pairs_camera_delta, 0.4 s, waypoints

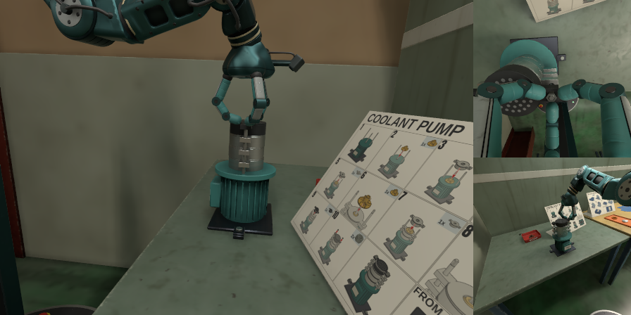R 18 -65 539, -4 97 23, -64 15 -76, 19, tips 0 -19 136, 15 9 136, -15 8 136. Base. Camera 287, 5 -97 -23

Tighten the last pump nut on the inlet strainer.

position x=-1 y=+0 z=+0 rotation rx=+0.0 ry=+0.9 rz=+0.8 grip=-9 thumb thumb_x=+0 thumb_y=+5 thumb_z=+0 index index_x=-4 index_y=-2 index_z=+0 middle middle_x=+4 middle_y=-2 middle_z=+0 | base forward=+0 left=+0 turn_left=+0.0
